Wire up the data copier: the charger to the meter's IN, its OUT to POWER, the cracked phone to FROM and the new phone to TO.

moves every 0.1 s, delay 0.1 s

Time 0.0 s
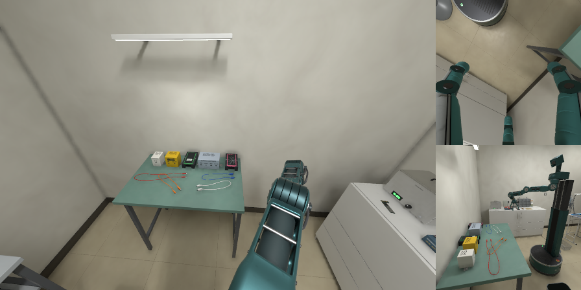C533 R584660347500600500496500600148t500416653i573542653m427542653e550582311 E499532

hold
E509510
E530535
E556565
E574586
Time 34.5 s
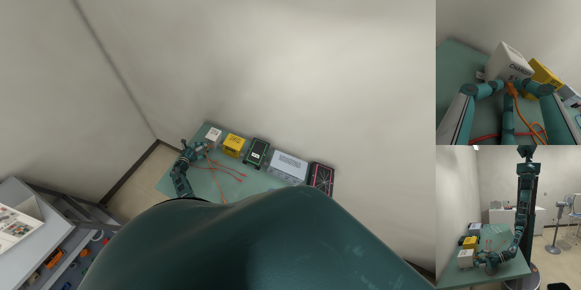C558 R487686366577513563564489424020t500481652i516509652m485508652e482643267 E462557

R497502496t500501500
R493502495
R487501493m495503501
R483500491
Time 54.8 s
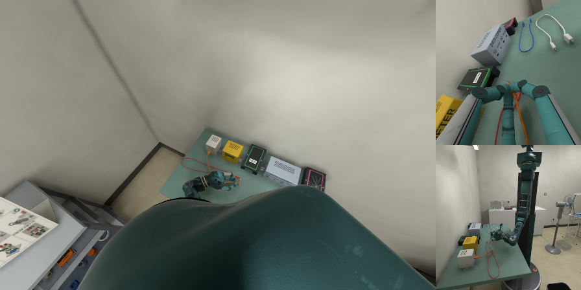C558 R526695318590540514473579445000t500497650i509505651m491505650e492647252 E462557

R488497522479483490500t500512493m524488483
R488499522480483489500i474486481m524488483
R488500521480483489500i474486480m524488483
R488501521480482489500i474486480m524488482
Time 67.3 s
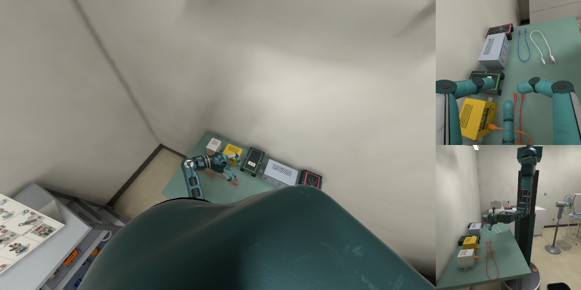C558 R529674321575565493441563450033t500469638i519511637m482511637e494647254 E462557

R520507500518525504500t500505500m503498500
R521512502518525504500t500504500
R521516504518524505500t500505500
R520520505519524505500t500506500
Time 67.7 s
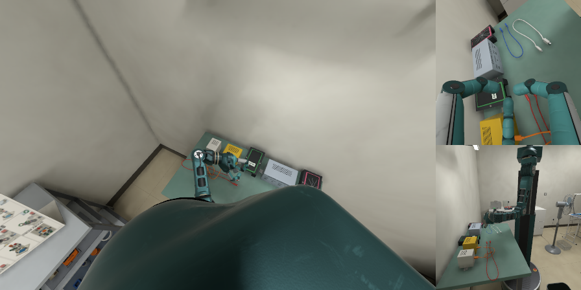C558 R537678321567573485425566493023t500476637i515509637m485509637e495645265 E462557

R519524505519524506500t500506500
R517528505518525507500t500502498i497498498m503498498
R515530504518525509500t500502500i500500499m499500500
R511531503517524510500t500501500i501500500m499500500
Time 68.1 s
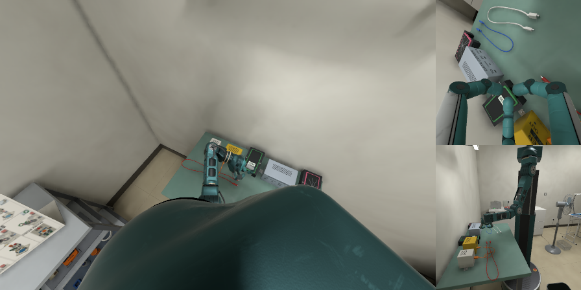C558 R545689323553583484425555536017t500482636i514508636m486508636e499641275 E462557

R507531502516524510500
R502531502515525510500
R498530501514526511500
R495527500513526512500
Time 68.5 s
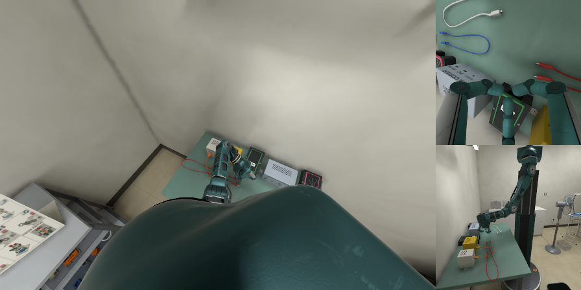C558 R546703324535593488438532572018t500483636i515509636m485509636e505637282 E462557

R492525500512526512500
R489522501510527512500
R486519501509528512500
R485515501507526511500
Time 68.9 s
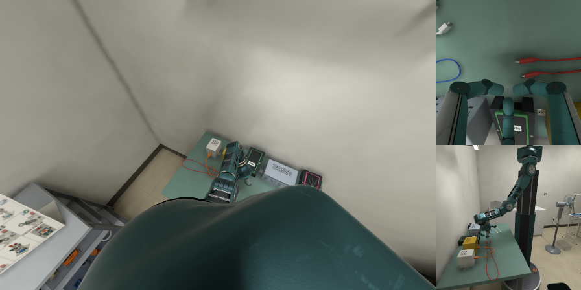C558 R542713325515599494468511594018t500483636i515509636m485509636e511634286 E462557

R486513501506522510500
R489509501504516508500
R493505501503511505500
R497502501
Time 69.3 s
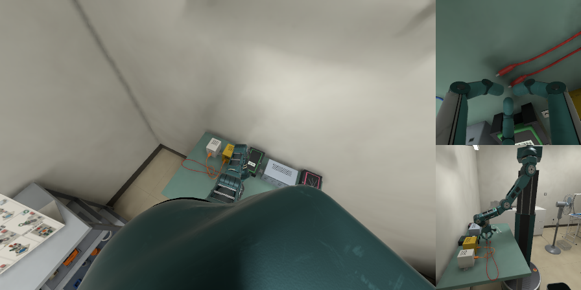C558 R536718325501600499496501600018t500483636i515509636m485509636e515632287 E462557

R499501500501502501500
hold
hold
hold
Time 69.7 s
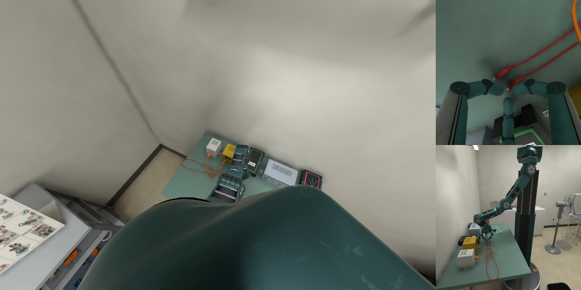C558 R536719325500600500499500600018t500483636i515509636m485509636e515632287 E462557

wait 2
R500501496499498501500
R501501492498496503500
R502502484496492507500
R504503478495489510500
R507503472494485511500
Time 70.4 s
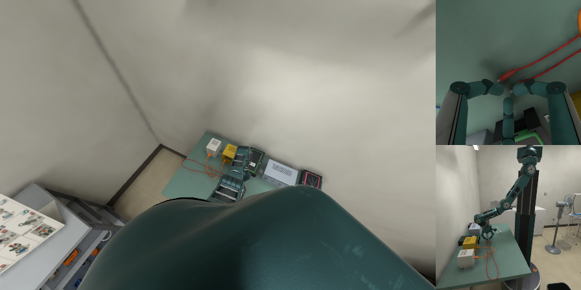C558 R536719320493600496490504599018t500483636i515509636m485509636e517633285 E462557

R509502469494481512500
R513499469494479510500
R517496472495478507500
R520493475495477504500
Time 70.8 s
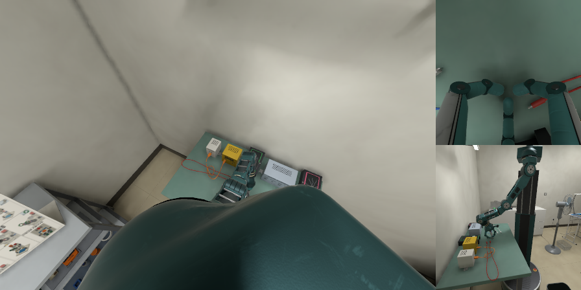C558 R541719308481597484463508593018t500483636i515509636m485509636e519635280 E462557

R522490479496478501500
R524486487497479496500
R523484494499481492500
R518485505502486489500
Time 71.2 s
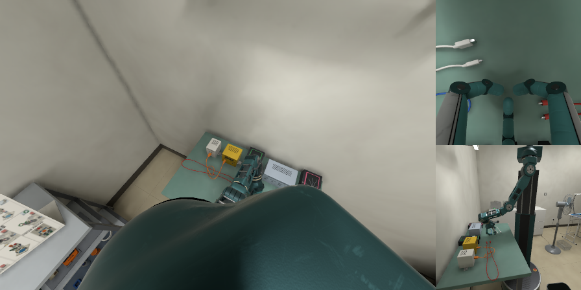C558 R551715300488596474437513576018t500483636i515509636m485509636e516640273 E462557

R511488513506492488500
R502493522510498489500
R493499526511504491500
R485505527511508494500
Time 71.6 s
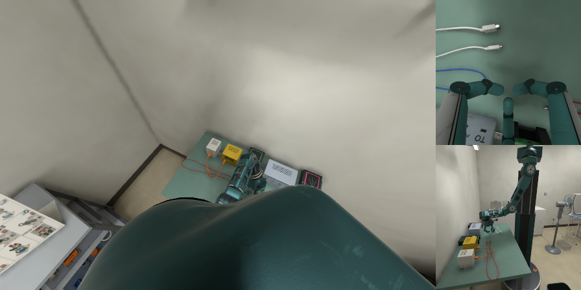C558 R555710307506598483432516572018t500483636i515509636m485509636e512641271 E462557

R480509525511511497500
R476511521510514500500
R474512518509516502500
R473512515507518503500
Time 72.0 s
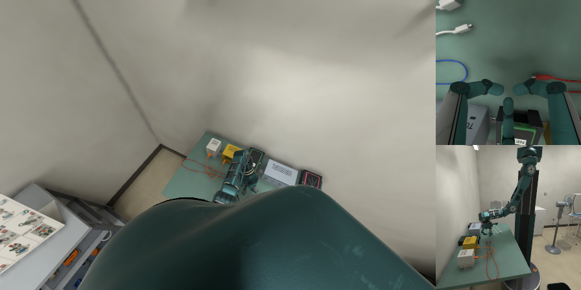C558 R546714317508600497446507584018t500483636i515509636m485509636e510640274 E462557

R471513512505519504500
R470512508502520504500
R471512505500520504500
R475512503499517503500
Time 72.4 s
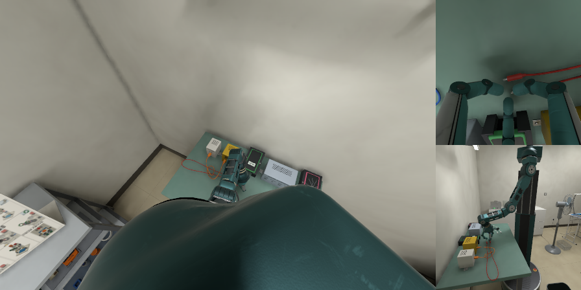C558 R533720321503600501472500596018t500483636i515509636m485509636e509638279 E462557

R481511501499513502500
R489510500500508502500
R495509500
R499507499
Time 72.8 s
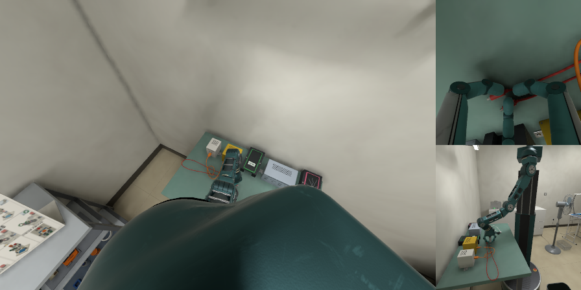C558 R527724322501600500488500599017t500483636i515509636m486508635e509636283 E462557

R498507499t500503500i498499500m501500502
R499507499t500505500i496498500m502499502
Rt500505500
R499507498t500505500i496498500
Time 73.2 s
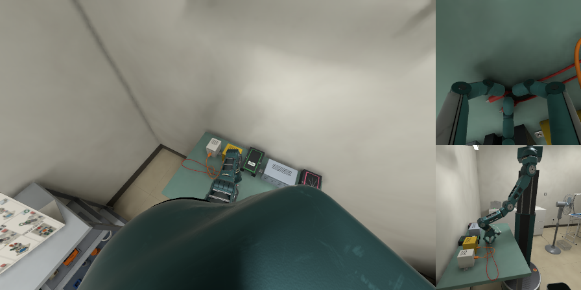C557 R527725323502600501488499599012t500486636i513508636m488507634e509636284 E462557

R499506497t500504500i496498500m501499503
R499506496t500504500i496498500
Rt500499500i496498500
R499507496t500500499i496498500m501499503
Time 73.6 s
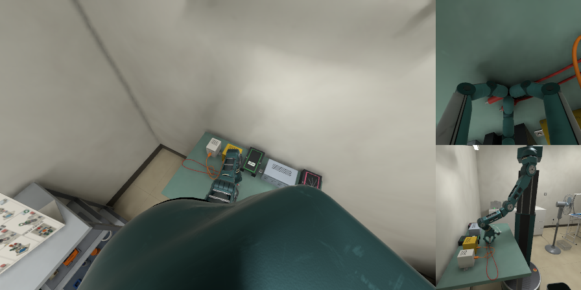C557 R527724323502600502488499599005t500490637i509505636m490506634e509636284 E462557

Ri496497500
R499507495i495497500
Ri495497500m501499503
R498507496i495497499
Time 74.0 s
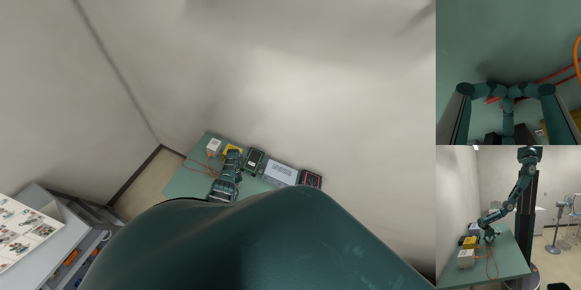C557 R528724323502600502488499599001t500489637i505503637m491505634e509636283 E462557

Ri495497499m502499502
hold
hold
Rm503498501
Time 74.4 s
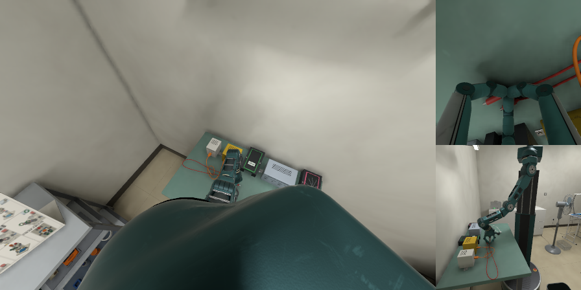C557 R528724323502600502488499599001t500489637i504503639m492505636e509636284 E462557

Rt500497500i509505497m496502501
Rt500494500i514508497m492505501
Ri515509496m491505501
Ri507504500m490506503
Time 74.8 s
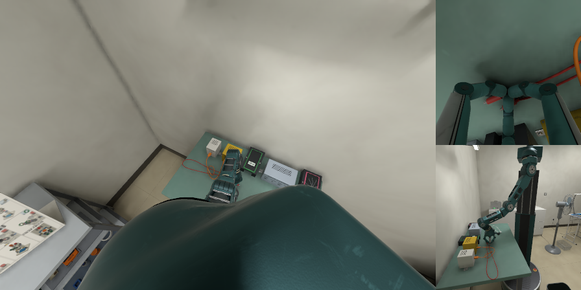C557 R527725323502600502488499599011t500485637i513507636m490506633e509636283 E462557

Ri500500501m491505505
Rm491505506
R501504497m492505507
R502502498
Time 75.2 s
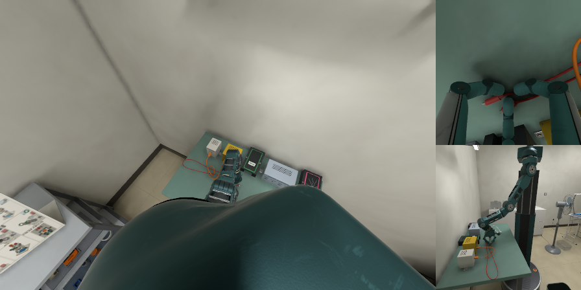C557 R527725323502600501488499599017t500483637i516509636m487508633e510636283 E462557

R505496499499499500500m492505507
R509490503500497499500m493504507
R518482507501494498500
R528476510501490496500m503498499
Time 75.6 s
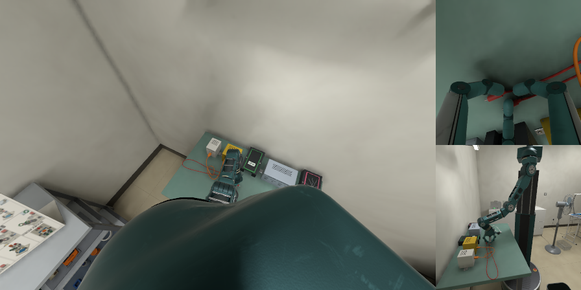C558 R529722323503600502485499599023t500483637i515509636m479512640e509637281 E462557

R536473511501486494500m506497496
R543471512501483492500
R546469510499483491500
R547468507497484491500m502499499
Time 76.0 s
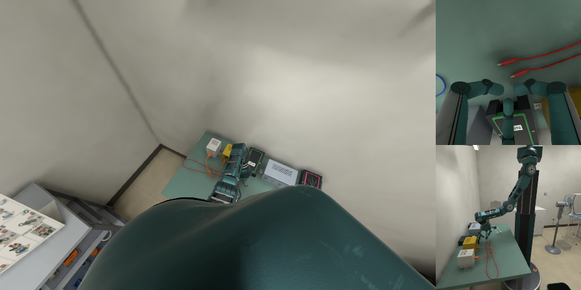C558 R546710328511599505465499594019t500483637i515509636m484509637e513636282 E462557

R545466504496485490500
R543464501495486489500
R541462498494488489500
R539460494492490489500
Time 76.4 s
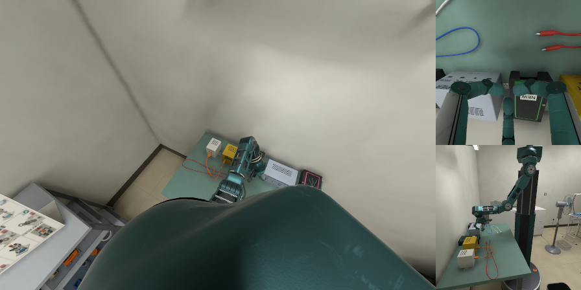C558 R565695329524597502447511584018t500483637i515509636m485509637e516635282 E462557

R537459491491492488500
R535458490491493488500
R532456488491495488500
R529454485490497488500
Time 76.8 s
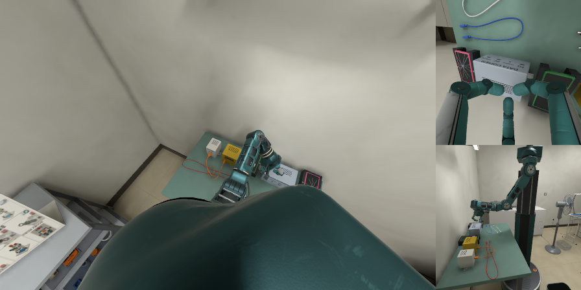C558 R581677325539592494441530575018t500483637i515509636m485509637e519634283 E462557

R525453483490498488500
R521451482491499488500
R516453484493501488500
R510458489496502488500
